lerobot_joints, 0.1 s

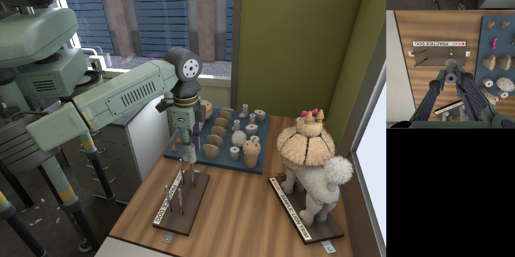R joints 96 107 -68 119 -64 100 -128, 548 -201 185, 0 0 -100, 40 92 0, 21. Torso joints 618. Base. Camera 538 -744 631, 3 82 -57, 99 -9 -7
{"j1.pos": 95.7, "j2.pos": 106.8, "j3.pos": -68.0, "j4.pos": 119.0, "j5.pos": -64.5, "j6.pos": 100.1, "j7.pos": -127.6, "grip.pos": 17, "t1.pos": 618.3, "forward.pos": 0.0, "left.pos": 0.0, "turn_left.pos": 0.0}

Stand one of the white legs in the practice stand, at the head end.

{"j1.pos": 95.7, "j2.pos": 106.3, "j3.pos": -68.6, "j4.pos": 119.7, "j5.pos": -65.1, "j6.pos": 99.6, "j7.pos": -127.2, "grip.pos": 15, "t1.pos": 618.3, "forward.pos": 0.0, "left.pos": 0.0, "turn_left.pos": 0.0}
